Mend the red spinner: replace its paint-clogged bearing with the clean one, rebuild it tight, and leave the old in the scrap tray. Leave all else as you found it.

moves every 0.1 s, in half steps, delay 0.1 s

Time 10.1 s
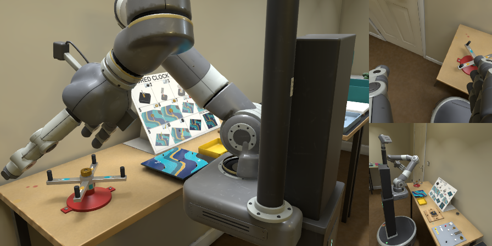C517 R446551377432570523532500595152t500408676i530590678m500590678r470590678e474498458

hold
E506500
E521501
E544502
E570503
E596504
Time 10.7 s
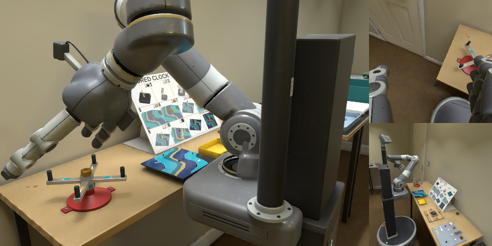C517 R446551377432570523532500595152t500408676i530590678m500590678r470590678e474498458

E619506
E639507
E654507
E666508
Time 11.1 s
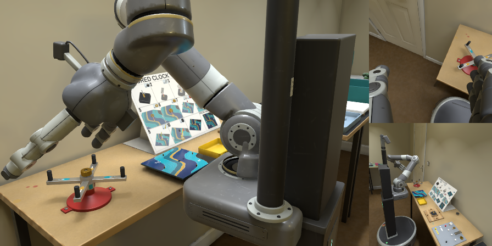C517 R446551377432570523532500595152t500408676i530590678m500590678r470590678e474498458

E672508
E673508
E668508
E658507
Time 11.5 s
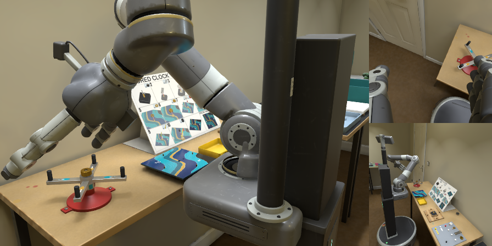C517 R446551377432570523532500595152t500408676i530590678m500590678r470590678e474498458

E644506
E625506
E603505
E578504
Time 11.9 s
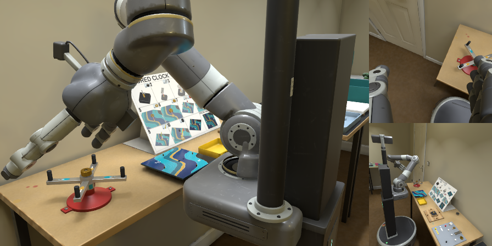C517 R446551377432570523532500595152t500408676i530590678m500590678r470590678e474498458

E550502
hold
hold
hold
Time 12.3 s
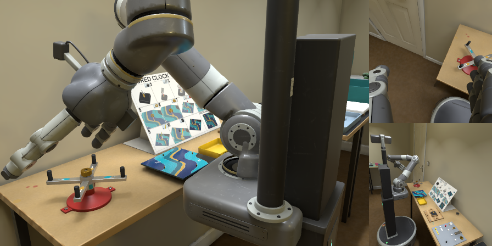C517 R446551377432570523532500595152t500408676i530590678m500590678r470590678e474498458

hold
hold
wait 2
B496500500
B486500500
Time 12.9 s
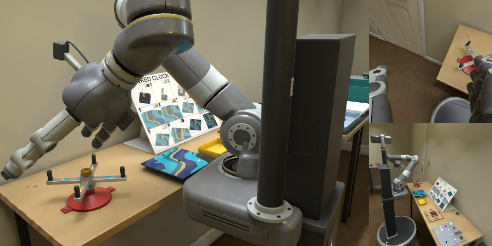C517 R446551377432570523532500595152t500408676i530590678m500590678r470590678e474498457

B472500500
B459500500
B449500500
B444500500
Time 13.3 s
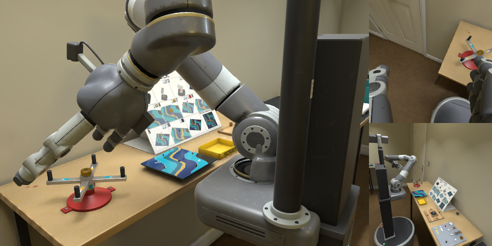C517 R458551369432570523532500595152t500408676i530590678m500590678r470590678e488498448

B443500499
B446500499
B453500500
B464500500
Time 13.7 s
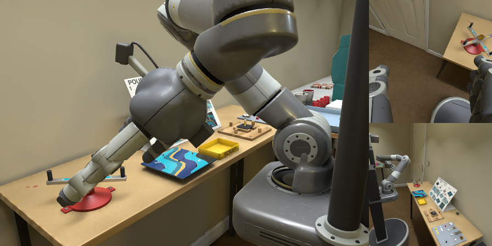C517 R478551354432570523532500595152t500408676i530590678m500590678r470590678e508498434

B478500500
B492500500
hold
hold
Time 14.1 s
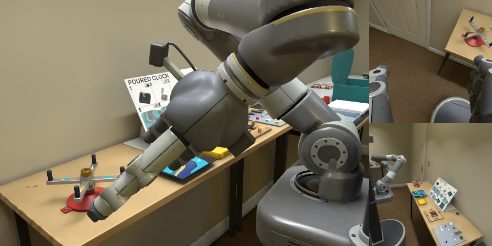C517 R485551350432569523532500595152t500408676i530590678m500590678r470590678e513498431

hold
hold
E494499
E477497
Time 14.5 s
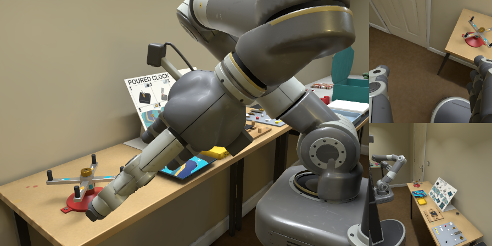C517 R485551350432570523532500595152t500408676i530590678m500590678r470590678e512498431

E452494
E423491
E396487
E373484
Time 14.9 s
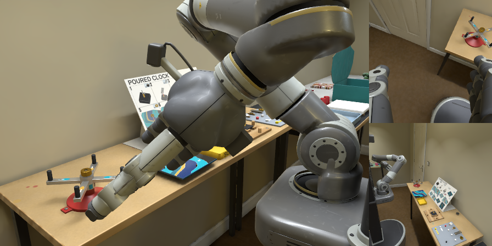C517 R485551350432570523532500595152t500408676i530590678m500590678r470590678e512498431

E354482
E341480
E334479
E333479
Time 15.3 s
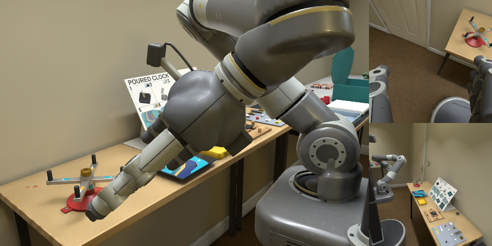C517 R485551350432570523532500595152t500408676i530590678m500590678r470590678e512498431

E338480
E351482
E369484
E391486
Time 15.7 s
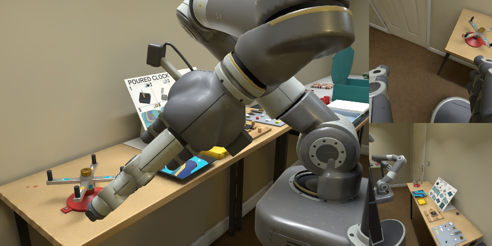C517 R485551350432570523532500595152t500408676i530590678m500590678r470590678e512498431

E418490
E448493
hold
hold
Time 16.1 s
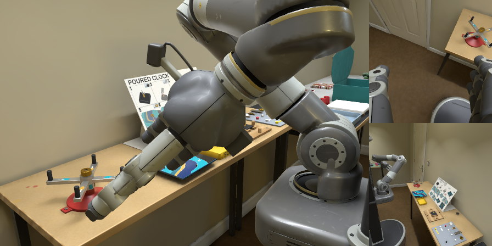C517 R485551350432570523532500595152t500408676i530590678m500590678r470590678e512498431

hold
hold
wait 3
B501500496
B503500487
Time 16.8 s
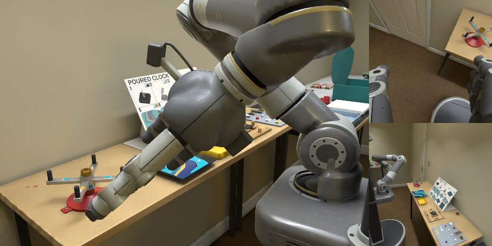C517 R485551350432570523532500595152t500408676i530590678m500590678r470590678e512498431

B506500475
R497500503 B509500464
B512500453
B514499443
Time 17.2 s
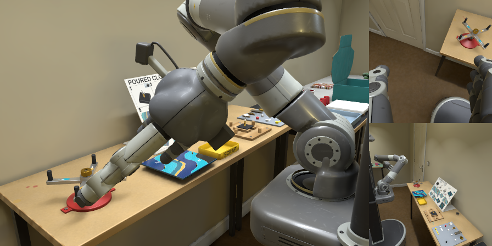C517 R478551362434570529540500592152t500408676i530590678m500590678r470590678e513498442

R500500503 B516499435
B517499431
R501500503 B518499428
B519499425
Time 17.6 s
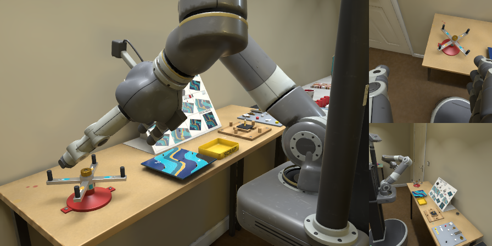C517 R466551391442570542558500581152t500408676i530590678m500590678r470590678e517498463

B519499425
B518499428
B516499432
B515499439
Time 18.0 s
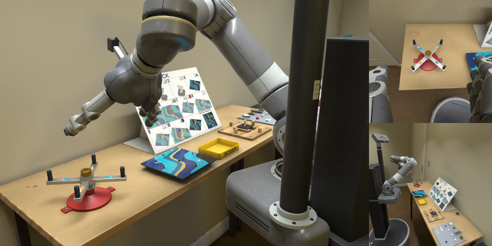C517 R460551425453570554575500566152t500408676i530590678m500590678r470590678e526498483

B513499447
R500500498 B511499457
B508499468
B505500481
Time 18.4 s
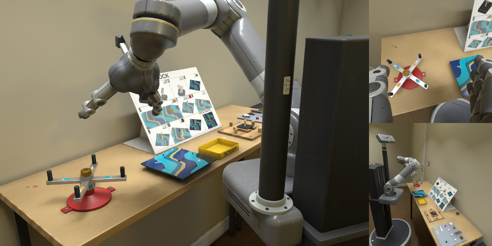C517 R460551448462570560584500554152t500408676i530590678m500590678r470590678e534498494

B502500492
R500498496
hold
R500500500
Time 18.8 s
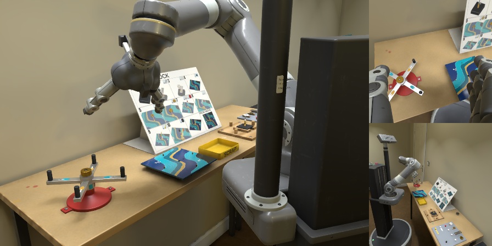C517 R461551451463570561586500552152t500408676i530590678m500590678r470590678e534498495

hold
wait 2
Ri500502499r500502499
Ri500510495r500510495
Ri500520490r500520490
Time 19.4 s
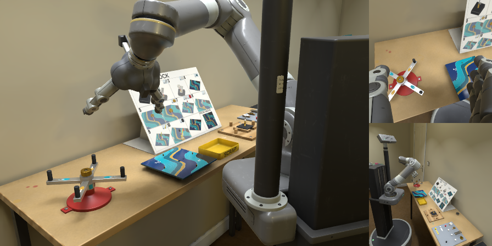C517 R461551451463570561586500552152t500408676i530591678m500590678r470591678e534498495

Ri500523487r500523487
Ri500523484r500524484
Ri500515488
Ri500510492r500509493
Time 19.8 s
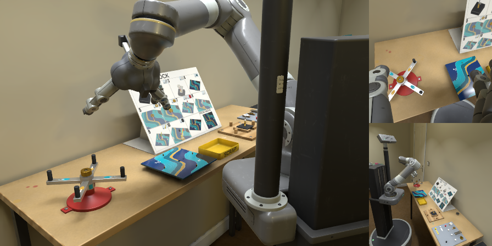C517 R461551451463570561586500552152t500407676i530618662m500590678r470620662e534498495

hold
hold
Re506494496
Rr500502498e517482489
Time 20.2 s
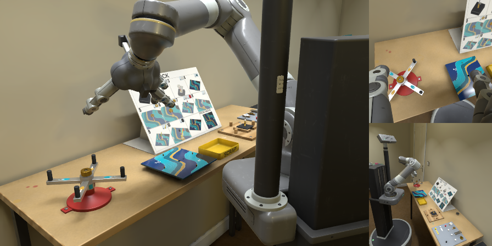C517 R461551451463570561586500552152t500407676i530625656m500590678r470623658e534498495

Re527472482
Re532470478
Re532470478
Re534470476
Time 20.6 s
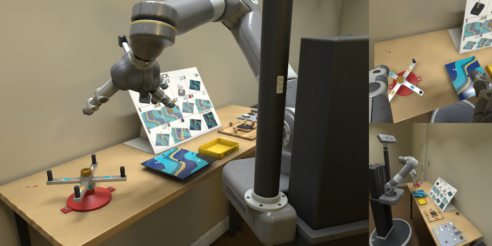C517 R461551451463570562586500552152t500407676i530625656m500590678r470623659e541491490

Re536468472
Re536470470
Re534470468
Re536470464
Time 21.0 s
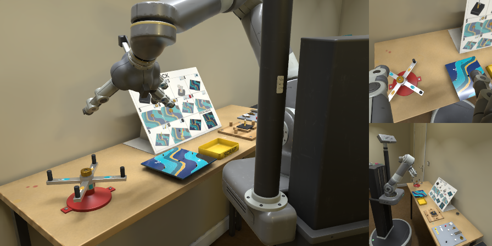C517 R461551451463570562586500551152t500407676i530625657m500590678r470623659e549484483

Re537472462
R498500498500498494500t500508500m500492500r500502498e524478464
R492498497503496484500t500512500m500488500
R484500495504496474500t500511500m500489500
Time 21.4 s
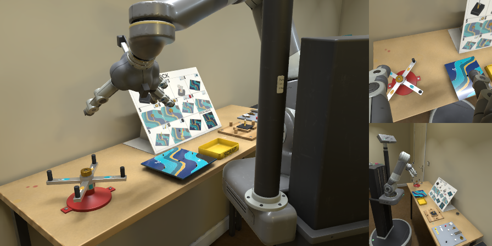C517 R460551451466571562585494553144t500415677i530625657m500582679r470622659e553478474

R480504493500496468500t500509499m500490499
R477506490496500468500t500507499m500489499
R470508492488508473500t500507500m500489500
R465514490477520484500t500506500m500488500
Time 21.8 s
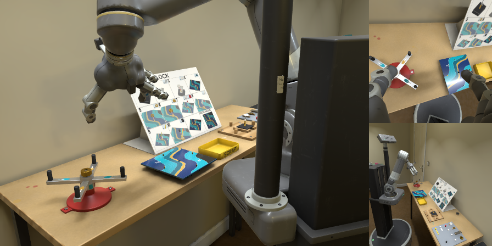C517 R455552449485579559582477552120t500425676i530625657m500568678r470622660e544478465

R466522494470532498500t500507500m500488500
R466530494465542510500t500508500m500488500e451538549
R466536492461550515500t500508499m500488500e456546563
R470534494465544514500t500509499m500488500e471538552
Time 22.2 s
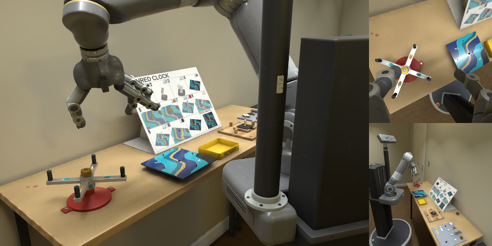C517 R449558447496590543594489533100t500432676i530625657m500555678r470622660e534484471

R482522497479526509500t500509500m500488500e490516523
R494508498492510503500t500509500m500488500e504498500
R498510496496506502500t500510500m500488500e509486483
R498520496496506498500t500510500m500488500e516468445
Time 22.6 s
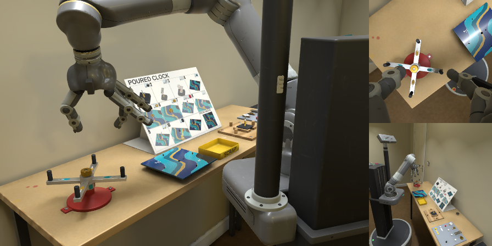C517 R445563446498595530599497515072t500443676i530625657m500539678r470622660e531487475

R498518496496506498500t500510500m500495500e528454414
R496498500494508504500t500512500m500495500e540454408
R494490504491510507500t500512500m500496500e532470442
R494498504494508506500t500512500m500497500e513490481
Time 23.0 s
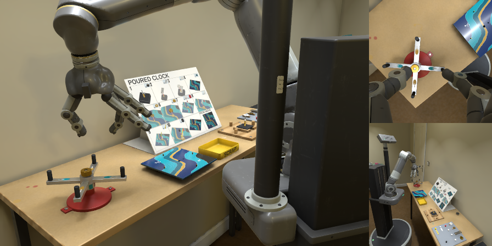C517 R444564445499597526600499509052t500456676i530625657m500531678r470622660e537479458

R494508502494508502500t500512500
R496508498494508502500t500506499i500498502m500489498r500502498e501498492
R498508500496508502500t500502500i500499500m500499500r500503497e503494480
R498506500496506502500t500505499i500499501m500495499r500503497e504494476
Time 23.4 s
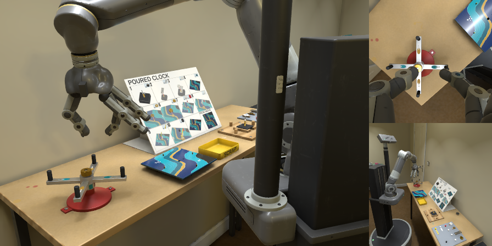C517 R443566446499597522600500502036t500465676i530624658m500524677r470621660e537478456

R494508500494506502500t500503500i500501499m500505501r500505496e504494476
R496506500494508502500e501496478
R496506498496508502500r500503497e501496480
R496508498494510502500e502496476
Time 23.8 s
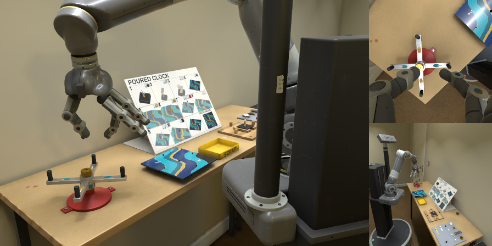C517 R442568445499598518600501497038t500468676i530625657m500529678r470625657e537477451

R494512500492514501500e498498468
R492516499490516501500e494500464
R490518497490518501500e492500463
R490518497490518501500e490502465
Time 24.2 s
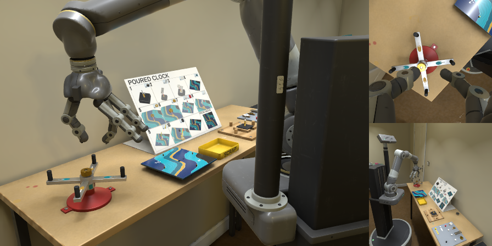C517 R440571445500599511599502484038t500468676i530625657m500529678r470625656e535477444

R490520499490518503500e490502467
R490522499488522501500e488504467
R490524499488524501500e482508463
R490522499490520501500e486508469
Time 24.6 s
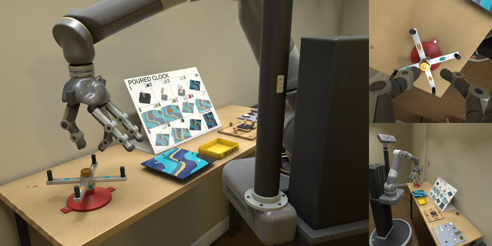C517 R438576444500600502595501468038t500468676i530625657m500529678r470625656e532478436

Re493506486
R500500504498502500500
R502498502
hold
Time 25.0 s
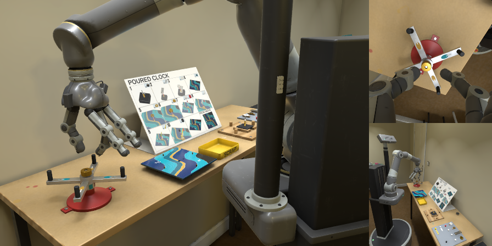C517 R437578444500600500593500464038t500468676i530625657m500529678r470625656e531479434

hold
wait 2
R496512498m500499500
R490528493t500501500m500499500
R485542489500498500500m500500499e475512484
